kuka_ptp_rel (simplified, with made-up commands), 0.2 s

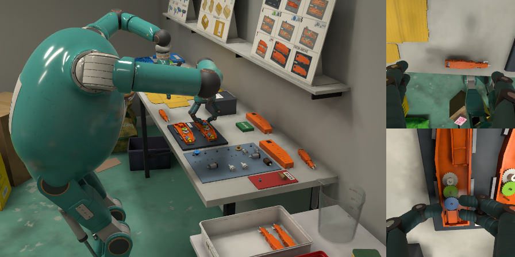R joints 96 26 -73 83 79 -87 -103, 477 38 29, -1 0 -100, -100 1 1, 22, tips 0 -20 129, 12 19 131, -12 19 131. L joints 88 90 -70 133 -88 80 -26, 368 273 106, -1 0 -100, 0 -100 0, 126, tips 0 75 145, 12 -74 147, -12 -74 147. Torso joints 430. Base. Camera -22 -1415 661, 27 88 -39, 95 -30 -2

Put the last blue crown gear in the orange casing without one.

R: PTP_REL {A1 -0.46, A2 3.26, A3 1.27, A4 5.06, A5 0.40, A6 -1.37, A7 7.91}
R: GRIP(22.1)
L: PTP_REL {A1 0.03, A2 -0.05, A3 0.01, A4 0.02, A5 0.00, A6 0.04, A7 0.07}
